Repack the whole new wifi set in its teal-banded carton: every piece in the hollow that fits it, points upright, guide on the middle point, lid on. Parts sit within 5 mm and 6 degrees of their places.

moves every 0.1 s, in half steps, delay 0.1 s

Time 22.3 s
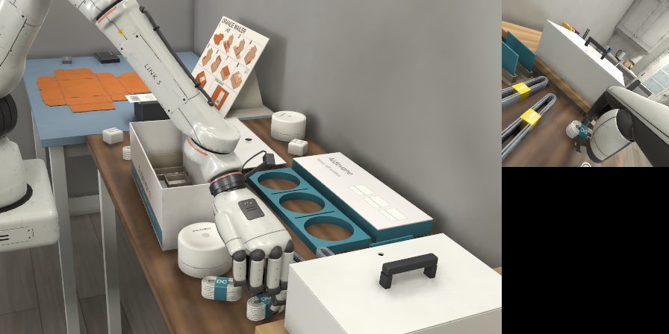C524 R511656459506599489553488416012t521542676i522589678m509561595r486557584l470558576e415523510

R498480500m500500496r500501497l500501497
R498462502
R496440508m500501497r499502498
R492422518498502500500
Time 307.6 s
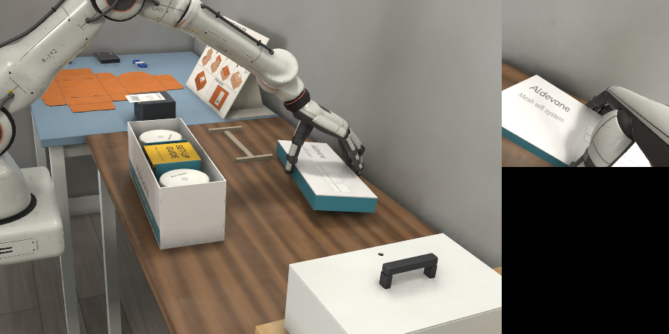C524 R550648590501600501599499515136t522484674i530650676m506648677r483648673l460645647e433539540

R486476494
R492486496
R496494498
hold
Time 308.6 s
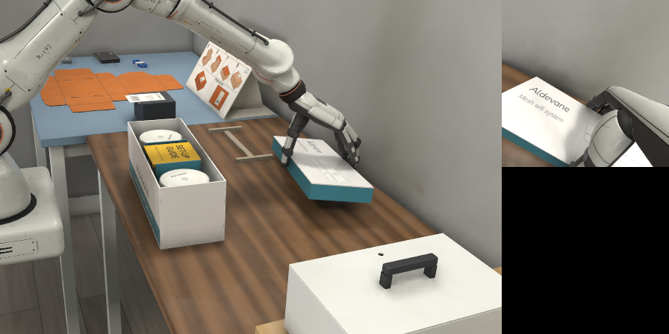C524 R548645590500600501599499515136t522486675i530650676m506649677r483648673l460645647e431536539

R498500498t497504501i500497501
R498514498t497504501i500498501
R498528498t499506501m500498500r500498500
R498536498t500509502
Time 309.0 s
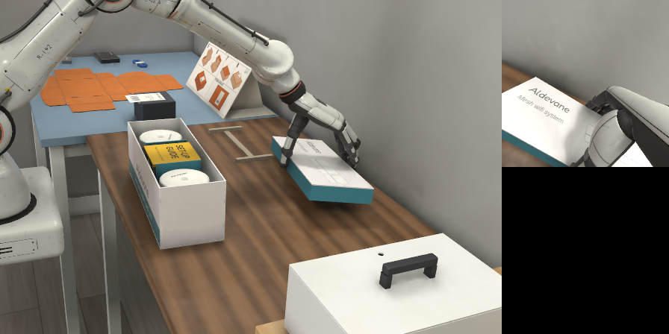C524 R548647589500600501599500515136t520483674i530649677m506648678r482648673l460645647e432537539

R500530498
R498522498i500497501r500496501
R498516498i500496501
R498512498
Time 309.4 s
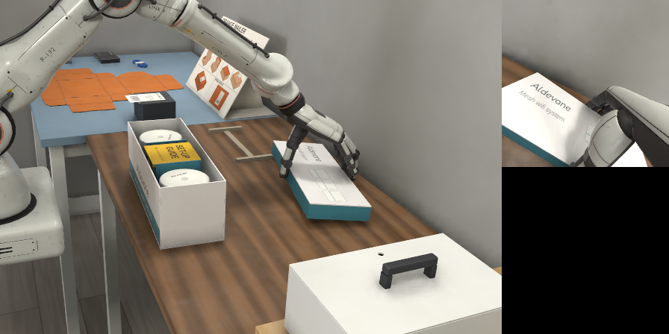C524 R548654589500600501599500515136t522484674i529651676m506648678r482648673l460645647e434539540

R498512498t498505501i500497501r500498501
R498512498t500502500i500499500m500499500r500499500
R498512498t500501500i500501500m500501500r500501500
Rt500499500i500502499m500502500r500502499l500502499
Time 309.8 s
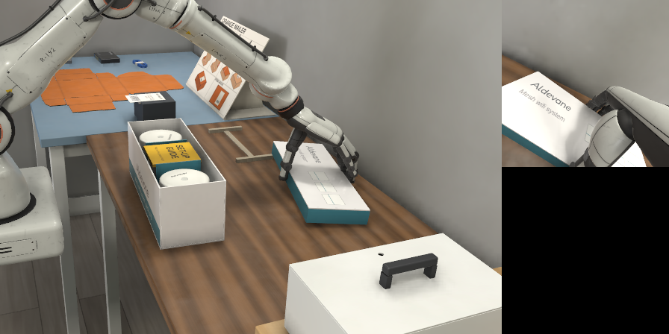C524 R548655589502600501599498515136t521483674i529650676m506648678r482647673l460645647e434540540

Rt500499500i500503498m500503499r500503499l500503498
Rt500500501i500504498m500504499r500504499l500503498
Rt500499500i500502498m500506497r500506497l500506496
Rt500491496i501513492m500510494r500510494l500512492
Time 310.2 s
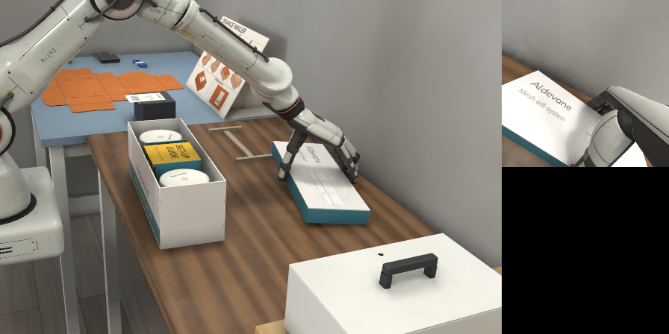C524 R548655589501600501599498515136t521478673i529652675m506652677r482652672l460648645e435540540

Rt500491493i501516488m500510493r500509494l500512491
Rt500493494i501515488m500506496r500507496l500508494
Rt500500498i500502497m500501500r500502499l500502498
Rt503503501i500495504m500498501l500501499
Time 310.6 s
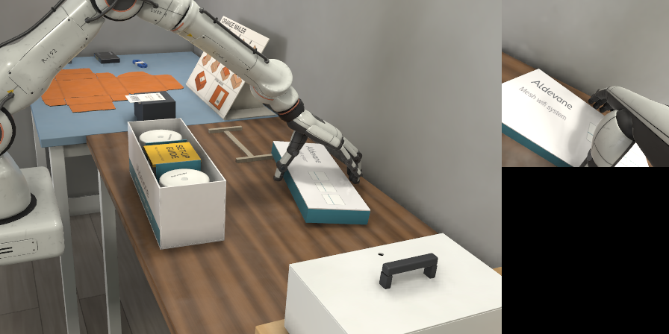C524 R548656589501600501599499515136t522470667i530668664m506662670r482662666l460659637e435540540

Ri500492506l500498502
Rt499502501
Rt500501501
hold
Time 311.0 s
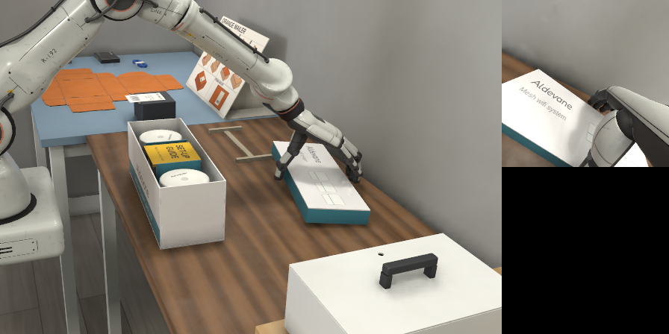C524 R548656589500600501599499515136t523473668i530660670m506660671r482662666l460658638e435540540

Rt499500500
hold
hold
R498482500
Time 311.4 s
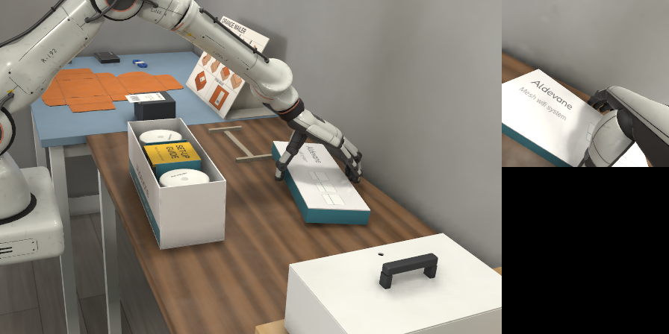C524 R548656589500600501599499515136t521473669i530660670m506660671r482662666l460658638e435540540

R498464500
R498444498
R498436498
R500440498
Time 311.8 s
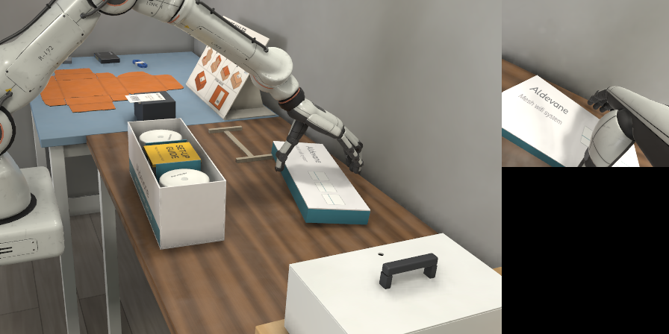C524 R548646589501600501599499515136t521473669i530660670m506660671r482662666l460658638e431536539

R498456498
R498474498
R498484498
hold
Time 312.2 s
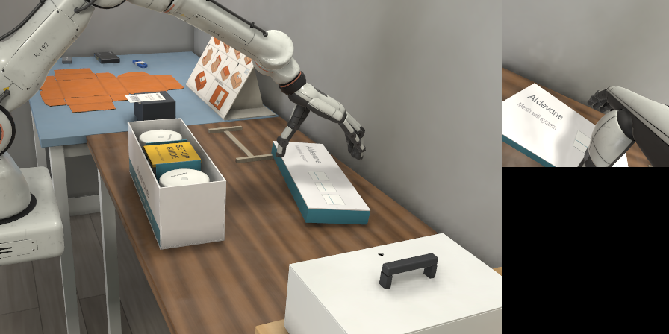C524 R548639589501600501599499515136t521473669i530660670m506660671r482662666l460658638e430534538

R500496498
hold
hold
hold
R498520502
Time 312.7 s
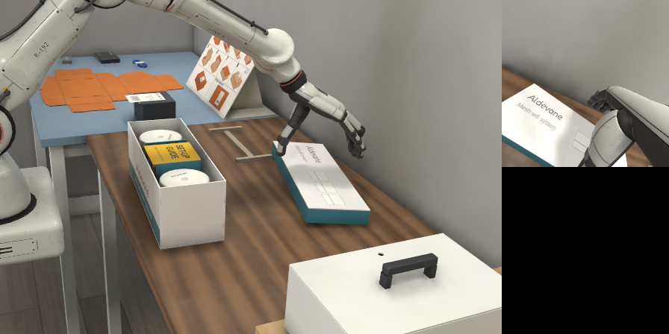C524 R548639589500600501599499515136t521473669i530660670m506660671r482662666l460658638e430534538

R500542504500500502500
R500560506498500502500
R502558506
R498550504
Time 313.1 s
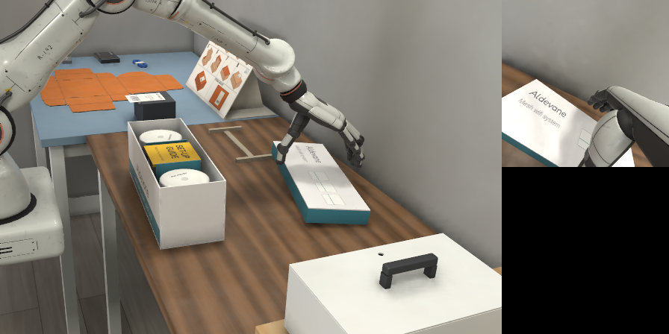C524 R548649591499600500599501515136t521473669i530660670m506660671r482662666l460658638e434539540

R498538500
R498528498
R498522498
R500510498
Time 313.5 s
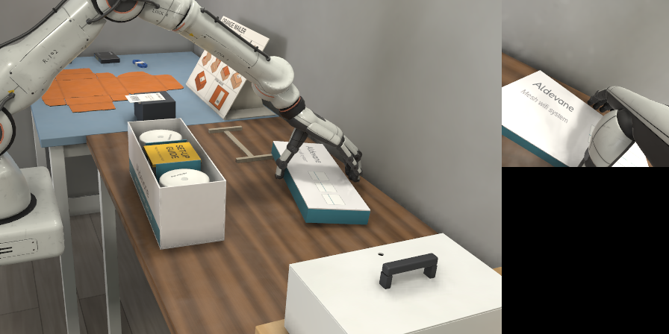C524 R548657591499600500599501515136t521473669i530660670m506660671r482662666l460658638e436542541

hold
hold
R498498498t500503502i500498502m500498502r500497502l500497502
Rt500509505i500492505m500493505r500491505l500492506
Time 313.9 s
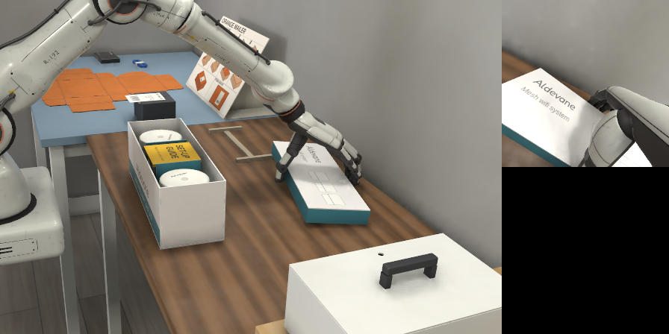C524 R548658591500600500599500515136t521474669i530660670m506660671r482661666l460657639e436542541

Rt500512507i500488507m500489507r500488506l500489507
Rt500508504i500487506m500488505r500488504l500490507
Rt500501500i500495502m500499500r500494502l500495503
Rt501506501i499492502l500499501
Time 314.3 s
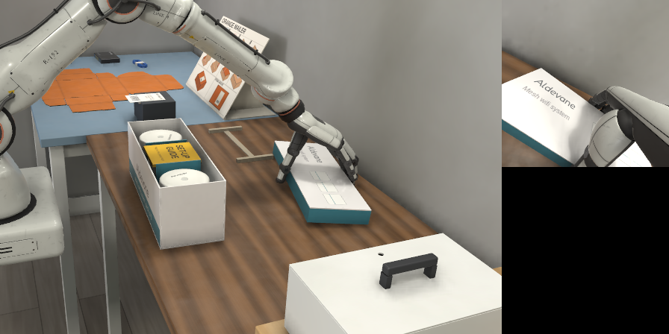C524 R548658591500600500599500515136t521476672i530655674m506648678r482648672l460645647e436542541

Rt501509502i499494502m500503499r500500501
Rt500509503
Ri500494502m500499500r500498500
R498498500t499504501i500491503r500498500
hold
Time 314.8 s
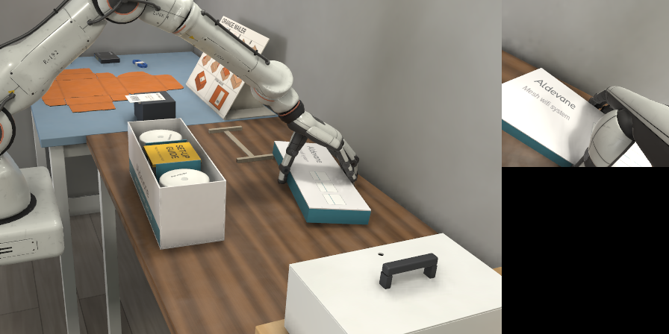C524 R548658591500600500599500515136t521482673i530655674m506651676r482648672l460645647e436542541

R500496498
R500496498
hold
R498496498
Ri500493503r501497501
hold
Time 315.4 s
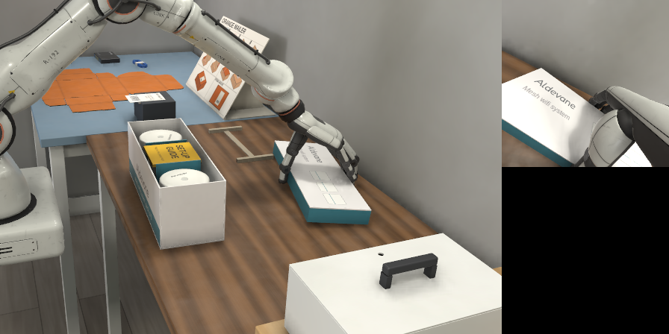C524 R548658591500600500599500515136t521483673i530655674m506651676r482648673l460645647e436542541

R498496500
R498496500
hold
R500496498
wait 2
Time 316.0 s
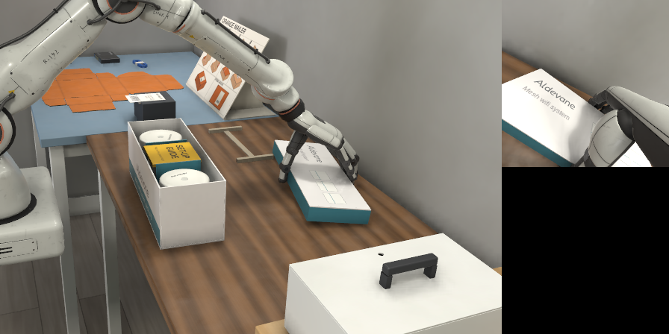C524 R548657591500600500599500515136t522483673i530655674m506651676r482648673l460645647e436542541

hold
R494488496
R488478494
R480464492
R474460490
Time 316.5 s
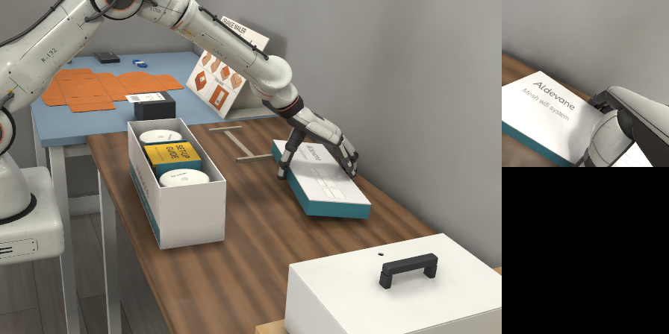C524 R546653590500600500599500515136t522483673i530654675m506651676r482648673l460645647e433538540

R474458490
R478466490
R486478492
R492488496
